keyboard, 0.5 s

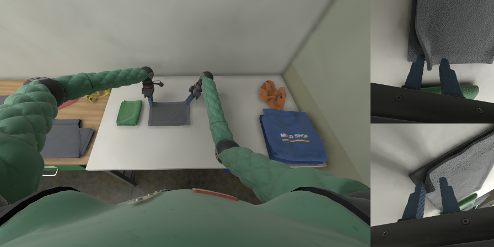R 17 820 680, -58 77 -28, 0 -34 -94, 24. L -236 818 663, 1 94 -34, 0 -34 -94, 25. Base. Head 0 58. Camera 1674, 0 85 52, 100 0 0

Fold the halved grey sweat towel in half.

R> d14 r28 w16 i6 q2 l2 z4 L> d1 r28 w21 i5 q2 j1 z3
